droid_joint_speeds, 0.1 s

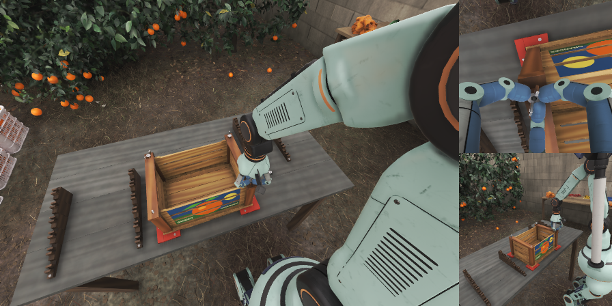R joints -5 1 134 -1 37 -44, 306 26 184, 0 0 -100, 66 75 0, 10, tips 0 -15 132, 11 6 132, -8 8 134. Torso joints 277. Base. Head -18 52. Camera 45 187 721, 59 -20 -79, -32 -95 0

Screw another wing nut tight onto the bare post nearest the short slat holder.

[-0.01, 0.01, 0.00, -0.01, -0.02, 2.08, 0.95, 0.000, 0.024, -0.027, -0.030, -0.018, -0.043, 0.031, -0.020, -0.046, 0.000, 0.000, 0.000, 0.00, 0.00, 0.00]
